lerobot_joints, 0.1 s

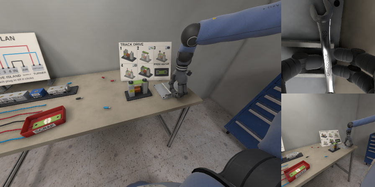R joints 145 55 -139 129 -73 24 -29, 558 -377 10, -5 0 -100, -100 -5 5, 15, tips 0 -19 159, 15 18 161, -15 18 160. Torso joints 457. Base. Head -14 40. Camera 137 -27 433, 74 -18 -64, -24 -97 0
{"j1.pos": 145.0, "j2.pos": 55.2, "j3.pos": -139.3, "j4.pos": 129.2, "j5.pos": -73.4, "j6.pos": 23.5, "j7.pos": -29.3, "grip.pos": 10, "thumb_x.pos": 0.0, "thumb_y.pos": -19.4, "thumb_z.pos": 159.0, "index_x.pos": 15.2, "index_y.pos": 18.1, "index_z.pos": 160.6, "middle_x.pos": -15.2, "middle_y.pos": 17.5, "middle_z.pos": 160.4, "t1.pos": 457.4, "forward.pos": 0.0, "left.pos": 0.0, "turn_left.pos": 0.0, "pan.pos": -14.1, "tilt.pos": 39.9}

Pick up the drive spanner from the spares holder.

{"j1.pos": 145.0, "j2.pos": 55.1, "j3.pos": -139.3, "j4.pos": 129.1, "j5.pos": -73.4, "j6.pos": 23.7, "j7.pos": -29.3, "grip.pos": 7, "thumb_x.pos": 0.0, "thumb_y.pos": -20.4, "thumb_z.pos": 159.0, "index_x.pos": 15.2, "index_y.pos": 12.1, "index_z.pos": 160.5, "middle_x.pos": -15.2, "middle_y.pos": 15.5, "middle_z.pos": 160.4, "t1.pos": 457.3, "forward.pos": 0.1, "left.pos": 0.0, "turn_left.pos": 0.0, "pan.pos": -14.1, "tilt.pos": 39.9}
